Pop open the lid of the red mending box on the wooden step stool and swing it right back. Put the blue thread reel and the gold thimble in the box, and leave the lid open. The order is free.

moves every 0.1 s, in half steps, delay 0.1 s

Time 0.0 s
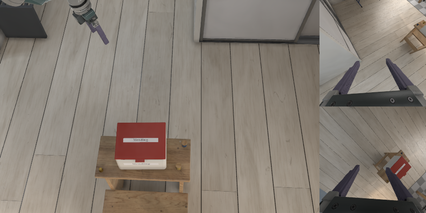C561 R437752468522598498561485422080e400659432 L485739618544584469450495414080e403693642

hold
R504500499500500498500
R519496498499502494500
R545488495499502485500
R575476490500504473500
R605460483499506461500
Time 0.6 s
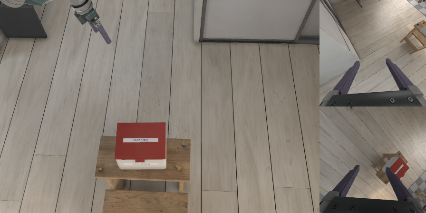C561 R443750467529596497559480421080e399660432 L485739618544584469450495414080e403693642

R632442475497510452500
R650416467498514442500
R660386451496518433500
R663354433494524424500
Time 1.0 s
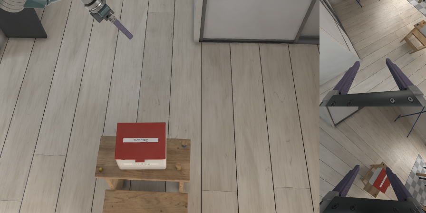C561 R470736461560580493541461418080e396667432 L485739618544584469450495414080e403693642

R651322414495530419500e489564510
R627294395496536415500e499568514
R591276374499542413500e507574520
R548272355501548414500e520578528
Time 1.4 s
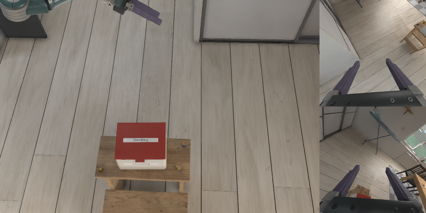C561 R499699442590535473495448415080e395680435 L485739618544584469450495414080e403694642

R501282337505556415500e531578534
R454308326512562418500e545576542
R416346323517564424500e560570550
R387392326521566433500e573560555
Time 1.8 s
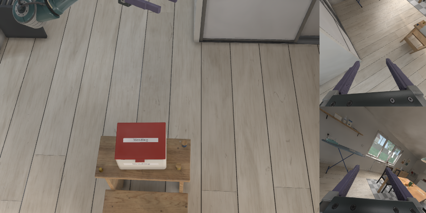C561 R497657408578487439438472427080e404694442 L485739618544584469450495414080e403693642

R369442340527568443500e582548561
R366496360532566454500e589532565
R376546385539562468500e594518571
R394588414546556480500e595502573
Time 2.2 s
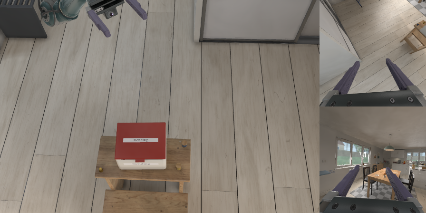C561 R471648377536481409409512461080e420701454 L485739618544584469450495414080e403693642

R417614444550548490500e591488574
R445628474552540498500e586474571
R471630501552530507500e578464567
R494622523550520514500e569456562
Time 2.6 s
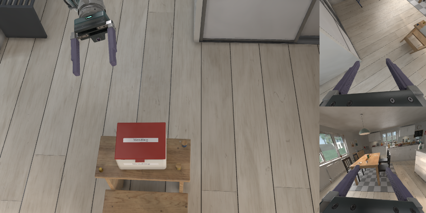C561 R456671367506513401403524497080e437697468 L485739618544584469450495414080e403694642

R515610539547510518500e558452558
R531594551543504517500e547452553
R540576555537498517500e536456546
R542560556531492516500e529460540
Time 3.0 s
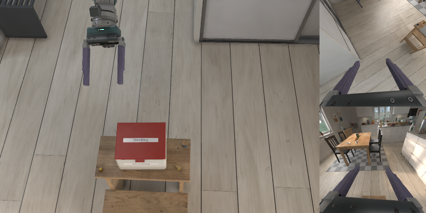C561 R460692375497543410401512509080e447688479 L485739618544584469450495414080e403693642

R539544551524490512500e522464534
R533530541518492511500e516470527
R525520531513494507500e510478517
R516512520509496504500e505488512
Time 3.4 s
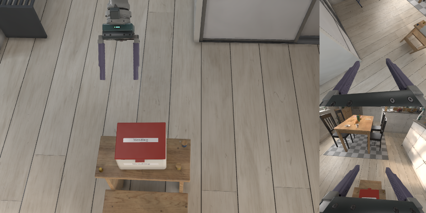C561 R467701385497557418400501504080e451682485 L485739618544584469450495414080e403693642

Re503494505
hold
hold
hold
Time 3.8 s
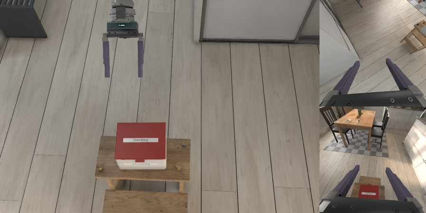C561 R469702387498559419400500503080e451681486 L485739618544584469450495414080e403694642

R500500500
R500504500 L500504500
R500512500e500512500 L500512500e500512500
R500520500e500520500 L500520500e500520500
R500526500e500528500 L500526500e500526500
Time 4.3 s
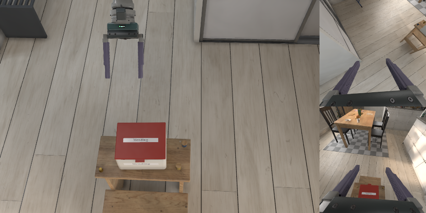C561 R469704387498559419400500503080e451683486 L485741618544584469450495414080e403696642

R500530500e500532500 L500530500e500532500
R500538500e500538500 L500538500e500538500
R500542500e500542502 L500544500e500542500
R500548500e500546502 L500550500e500546498
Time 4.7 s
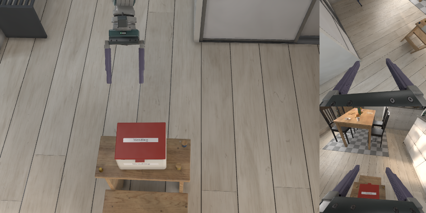C561 R469712387498559419400500503080e451691486 L485749618544584469450495414080e403703642

R500552500e498550501 L500552500e499548498
R500550500e498548501 L500548500e498546500
R500546500e500546500 L500546500e500544500
R500542500e500542500 L500542500e500544500
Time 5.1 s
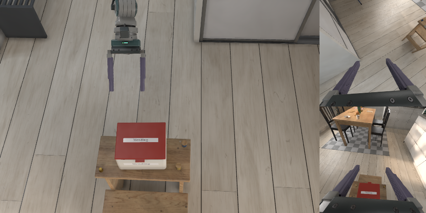C561 R469722387498559419400500503080e451701486 L485759618544584469450495414080e403713642

R500542500e500542500 L500544500e500544500
R500542500e500542500 L500542500e500542500
R500544500e500544500 L500544500e500542500
R500542500e500542500 L500542500e500542500
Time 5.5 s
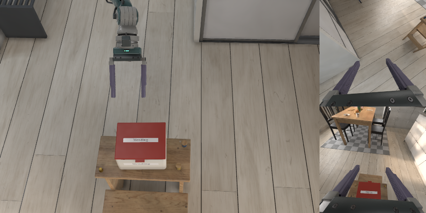C561 R469731387498559419400500503080e451710486 L485768618544584469450495414080e403722642

R500542500e500542500 L500544500e500542500
R500542500e500542500 L500540500e500542500
R500542500e500542500 L500540500e500542500
R500540500e500540500 L500540500e500542500
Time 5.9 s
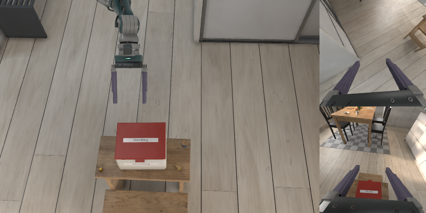C561 R469740387498559419400500503080e451718486 L485777618544584469450495414080e403731642

R500540500e500540500 L500542500e500540500
R500540500e500540500 L500542500e500540500
R500542500e500542500 L500540500e500540500
R500542500e500542500 L500540500e500542500
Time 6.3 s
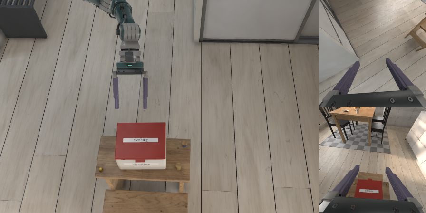C561 R469748387498559419400500503080e451727486 L485785618544584469450495414080e403739642

R500542500e500542500 L500540500e500542500
R500540500e500540500 L500542500e500542500
R500540500e500540500 L500542500e500540500
R500540500e500540500 L500542500e500540500
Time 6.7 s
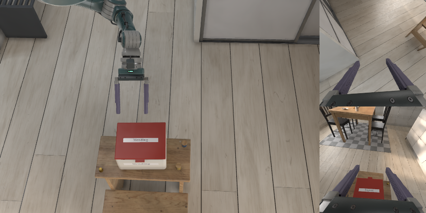C561 R469757387498559419400500503080e451735486 L485794618544584469450495414080e403748642

R500542500e500542500 L500540500e500540500
R500540500e500540500 L500540500e500540500
R500540500e500540500 L500540500e500540500
R500540500e500540500 L500540500e500540500
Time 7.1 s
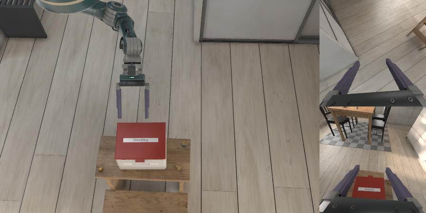C561 R469765387498559419400500503080e451744486 L485802618544584469450495414080e403756642

R500540500e500540500 L500540500e500540500
R500538500e500540500 L500538500e500540500
R500538500e502538500 L500538500e500540502
R500542500e500542500 L500542500e500544500
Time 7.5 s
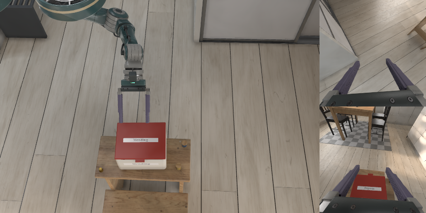C561 R469774387498559419400500503080e451752486 L485811618544584469450495414080e403764642

R500546500e500544500 L500544500e500544500
R500544500e500544500 L500544500e500542500
R500540500e500542500 L500542500e500542502
R500542500e500544500 L500544500e500544500
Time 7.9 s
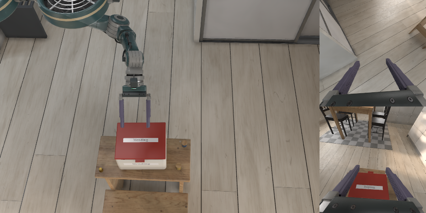C561 R469783387498559419400500503080e451761486 L485820618544584469450495414080e403773642

R500544500e500544500 L500544500e500544500
R500544500e500544500 L498544500e500544500
R500544500e500544500 L500544500e500544500
R500544500e500544500 L500542500e500544500
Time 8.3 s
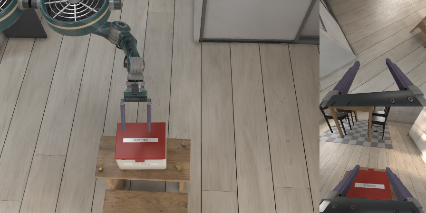C561 R469792387498559419400500503080e451770486 L485829618544584469450495414080e403782642

R500542500e500542500 L500540500e500542500
R500536500e502538500 L500536500e500540502
R500530500e502534500 L500530500e501538502
R500524500e502528500 L500524500e501530502
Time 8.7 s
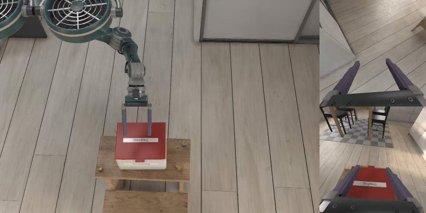C561 R469799387498559419400500503080e451778486 L485836618544584469450495414080e403791642

R500516500e500518500 L500516500e500518500
R500508500 L500510500e500508500
hold
hold
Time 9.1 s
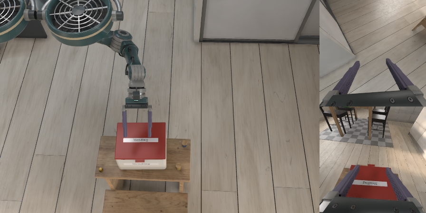C561 R469801387498559419400500503080e451781486 L485839617544584469450495414080e403793642

hold
R500506500 L500504500
R500518500e500516500 L500516500e500516500
R500532500e500532500 L500532500e500532500
R500538500e500540500 L500538500e500540500
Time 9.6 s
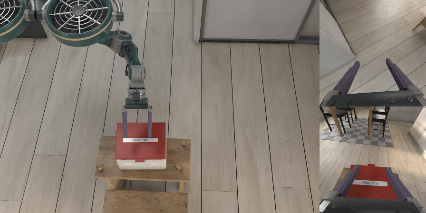C561 R469804387498559419400500503080e451784486 L485841617544584469450495414080e403797642

R500528500e500532500 L500530500e500530500
R500514500e500516500 Le500516500
Re500504500
hold
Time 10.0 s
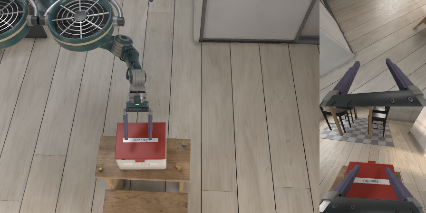C561 R469808387498559419400500503080e451788486 L485846618544584469450495414080e403801642

hold
R500512482496498501493
R501522461491498502480
R500532440485500501500
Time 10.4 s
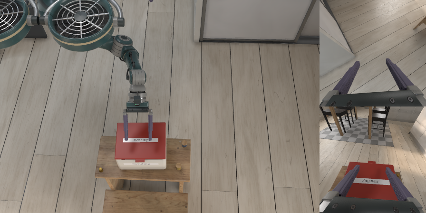C561 R469810385498557418400500502080e450790483 L485846618544584469450495414080e403801642

R503536431484500500475
R502540433485498501500
R503540445488498499500
R502536466
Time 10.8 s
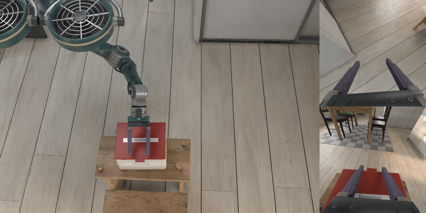C561 R469817371498549413400499502052e445795472 L485846617544584469450495414080e403801642

R502530484
R501518494
R502508500500500500500
hold
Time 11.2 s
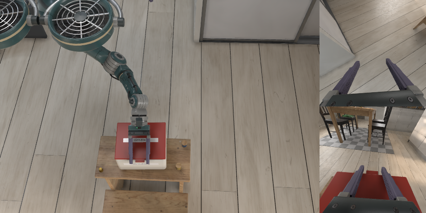C561 R469822368498547412400500502052e443796469 L485846617544584469450495414080e403801642

R499506504500500500460
R499506504502500500460
R499506504502500500460
hold
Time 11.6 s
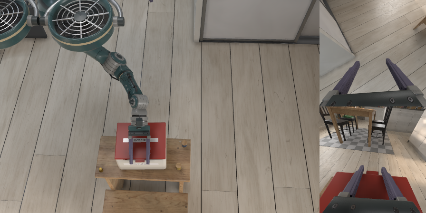C561 R469822368498546411400500502052e443796469 L485846617544584469450495414080e403801642

hold
R499504504502500500460
R499504504502500500464
hold
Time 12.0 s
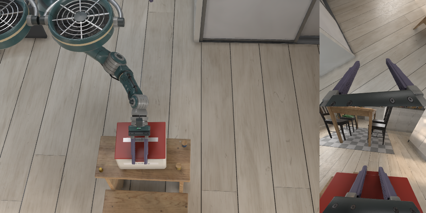C561 R469822368498547412400500502035e443796469 L485846617544584469450495414080e403801642

hold
hold
R501504523500502500500
R499504545500504500500
R500502568502506500500e515512565 L499500504
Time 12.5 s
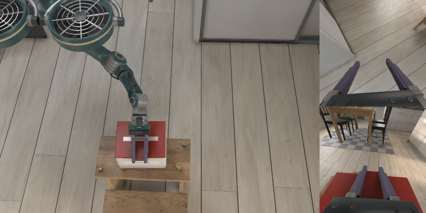C561 R469822371497546411400500503035e444798473 L485846617544584469450495414080e403801642

R498504574504508501500e514508567
R500506551510506500500
R499508520516504500500
R497512495525502498500
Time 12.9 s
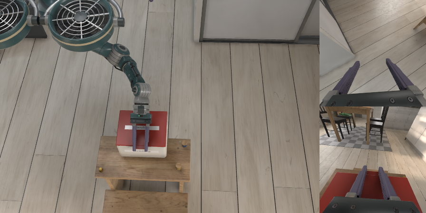C561 R469822381494551414400500507035e447797481 L485846618544584469450495414080e403801642

R496516484527502498500
R495518478529500499500
R497520479530500497500
R497522487530500497500
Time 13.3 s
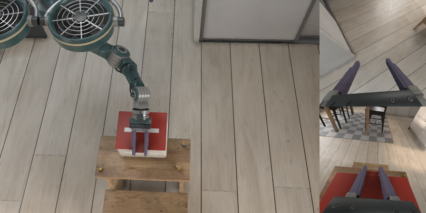C561 R469824376494566425400499507035e447789471 L485846617544584469450495414080e403801642

R497526497532500497500
R500530510532500497500
R501534521533500498500
R502536533532500497500
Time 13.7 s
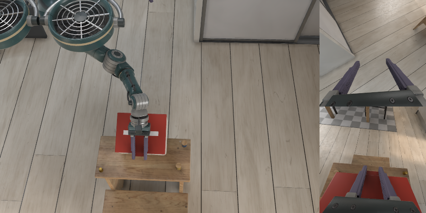C561 R469827375495580440400499507035e444781460 L485846617544584469450494414080e403801642

R500536541530500497500
R503538546523500498500
R504538544519500498500
R505534538
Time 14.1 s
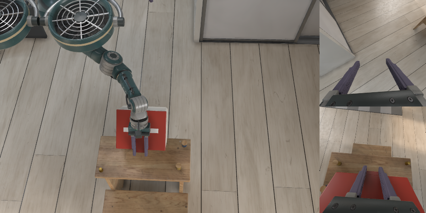C561 R469833383496589455400500508035e443780458 L485846617544584469450495414080e403801642

R503526530
R501512513494500501500
R499496496487500501500
R498486485485500501500
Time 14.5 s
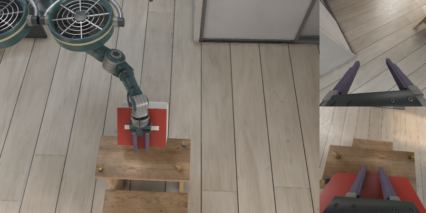C561 R470836387497589455400500507035e445783462 L485846618544584469450495414080e403801642

R497482479484500500500
R498482475481500502500
R497484470479498503500
R498486475479498501500
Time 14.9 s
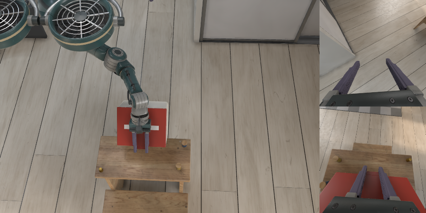C561 R469833383496584445400500507035e446785465 L485846618544584469450495414080e403801642

R499486487485500501500e507502514
R500486492489500501500
R500488490490500500500
R500492492494500501500
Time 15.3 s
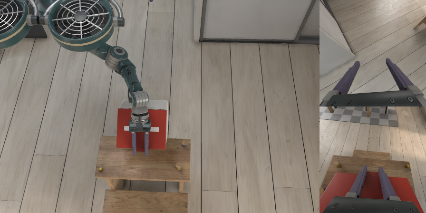C561 R469830381496578438400500507035e447785468 L485846618544584469450495414080e403801642

hold
hold
R498490491494500501500
R498478483485500501500
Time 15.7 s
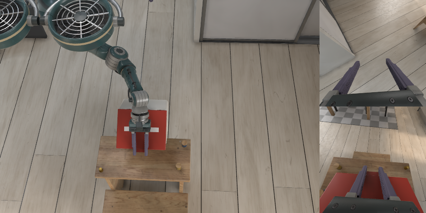C561 R469829380496577436400500507035e447786468 L485846618544584469450495414080e403801642

R498464475475500502500
R497452468468502503500
R497444468464502503500
R499440471462500503500
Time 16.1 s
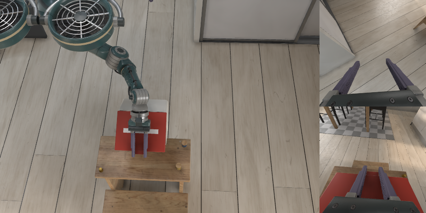C561 R468820374494562422400500508035e447789470 L485846618544584469450495414080e403801642

R499440479460500503500
R497440487460500503500
R499440496460500504500
R498440500460500504500
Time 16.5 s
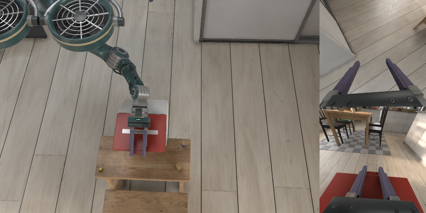C561 R468807371493538408400500507035e446795474 L485846618544584469450495414080e403801642

R499440504460500504500
R499440506460500503500
R501440511462500503500
R501442515462502503500
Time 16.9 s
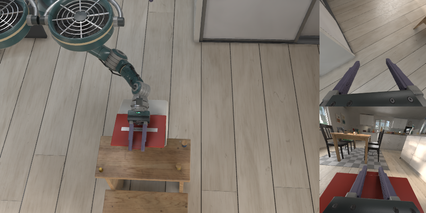C561 R468795372493511401400500507035e443802477 L485846618544584469450495414080e403801642

R502442519460502504500
R501444523460500504500
R502446525462500503500
R501446529462500503500
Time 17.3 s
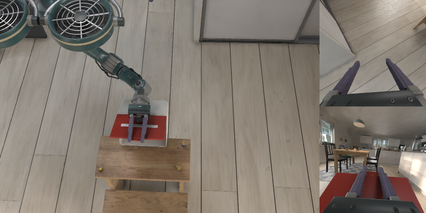C561 R469784377493483402400500507035e437808476 L485846618544584469450495414080e403801642

R502438527462500503500
R502432525466500504500
R502432519470500503500
R501436515473500502500e496496483
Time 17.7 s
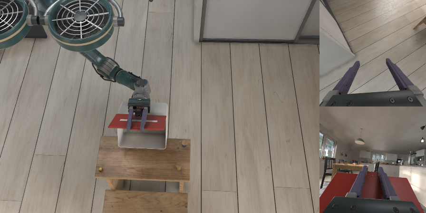C561 R469770383494460409400499507035e434810473 L485846618544584469450495414080e403801642

R500444502475500500500
R498458491477500501500
R498478477481500502500
R499500469487500503500
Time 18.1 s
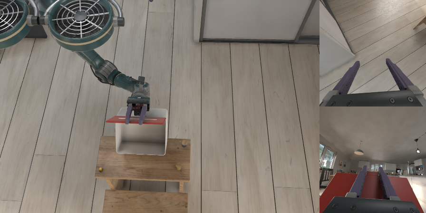C561 R469762381494445417400500508035e432808466 L485846618544584469450495414080e403801642

R498528477500500502500
R499552494513500499500
R502564515525500498500
R502566527532500497500
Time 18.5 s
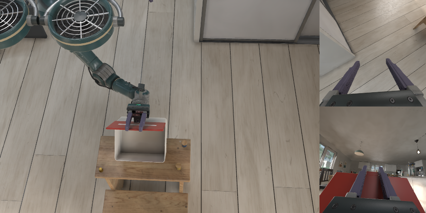C561 R469770379494450413400499508035e431810467 L485846617544584469450495414080e403801642

R499566522533500498500
R497566505533500498500
R494568484533498498500
R493570471533498498500
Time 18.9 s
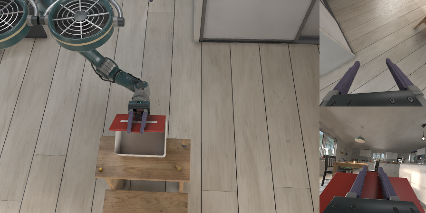C561 R468784381494472404400499507035e433812476 L485846618544584469450495414080e403801642

R490574465533496498500
R490576465533496498500
R489578462533496498500e514488501
R488578464533496498500
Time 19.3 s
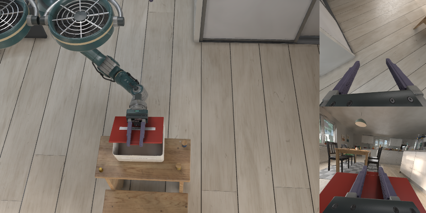C561 R466800374496496400400499504035e435811477 L485846618544584469450495414080e403801642

R492566473527496498500
R496548484518498500500
R498526493510500500500
hold
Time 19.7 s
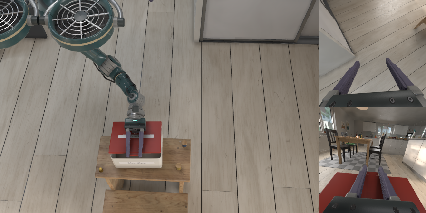C561 R465810370498510401400500502035e436810476 L485846618544584469450495414080e403801642

hold
hold
R500498500500500500509
hold
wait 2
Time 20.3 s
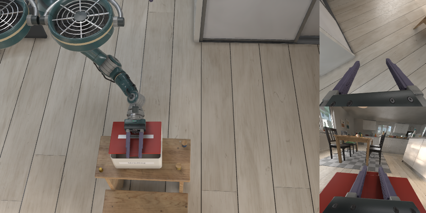C561 R465810370498510401400500502035e436809476 L485846618544584469450495414080e403801642

hold
hold
hold
R499484504504500501500
R499464512508500500500
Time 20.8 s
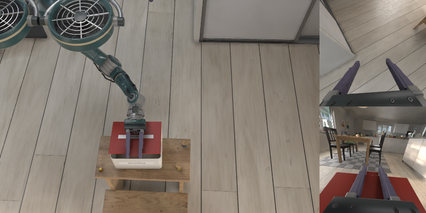C561 R465810370498511401400499502035e437809476 L485846618544584469450495414080e403801642

R502446523515500499500
R502434533517500498509
R500432541518500500500
R501436546518500500500
